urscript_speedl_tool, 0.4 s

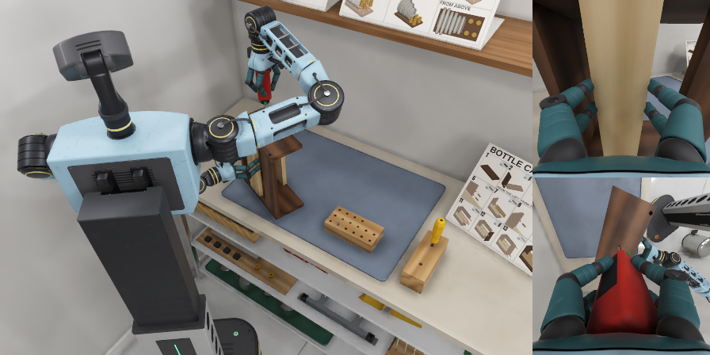R -72 809 1202, -4 100 0, -64 -3 -77, 20, tips 20 -17 128, 19 19 130, -19 16 129, -19 -15 129. L -141 1102 1202, 86 0 52, 52 0 -86, 62, tips 18 38 130, 19 -40 131, -19 -40 131, -19 38 131. Base. Camera 1291, -6 71 71, 100 8 0

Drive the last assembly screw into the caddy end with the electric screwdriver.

speedl(in_tool([0.092, 0.003, 0.000, 0.02, 0.01, 0.14]), a=5) # right
rq_move(245) # right
set_thumb([0.000, 0.000, 0.000]) # right
set_index([0.000, 0.000, 0.000]) # right
set_middle([0.000, 0.000, 0.000]) # right
set_ring([0.000, 0.000, 0.000]) # right
speedl(in_tool([0.000, 0.000, 0.000, 0.00, 0.00, 0.00]), a=5) # left
rq_move(146) # left
set_thumb([0.000, 0.000, 0.000]) # left
set_index([0.000, 0.000, 0.000]) # left
set_middle([0.000, 0.000, 0.000]) # left
set_ring([0.000, 0.000, 0.000]) # left
set_base([0.000, 0.000, 0.000])
